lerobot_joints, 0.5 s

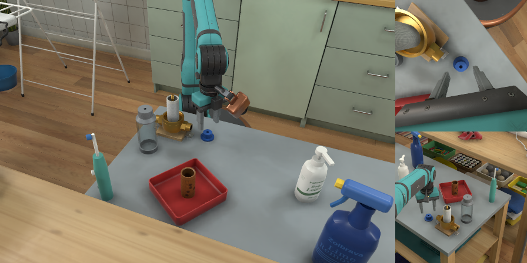R joints -47 -14 123 0 71 -30, 358 314 65, 0 0 -100, -97 23 0, 55. Camera 1043 818 713, -61 -49 -63, -64 77 2
{"j1.pos": -46.5, "j2.pos": -14.3, "j3.pos": 123.0, "j4.pos": 0.0, "j5.pos": 71.3, "j6.pos": -30.0, "grip.pos": 50}

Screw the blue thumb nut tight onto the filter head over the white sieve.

{"j1.pos": -46.4, "j2.pos": -13.7, "j3.pos": 124.9, "j4.pos": 0.1, "j5.pos": 68.6, "j6.pos": -30.2, "grip.pos": 50}
